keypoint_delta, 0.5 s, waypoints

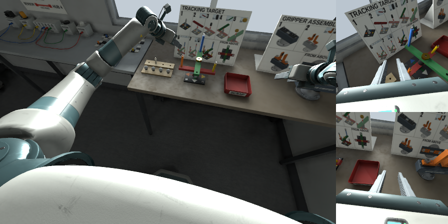R 537 410 449, 20 71 68, 96 0 -29, 44. L 49 401 715, 52 67 53, 71 1 -70, 34. Base. Camera 567, 0 84 54, 100 0 0

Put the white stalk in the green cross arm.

R499500500501500500501500500 L373580484465505539447506513 B500500500
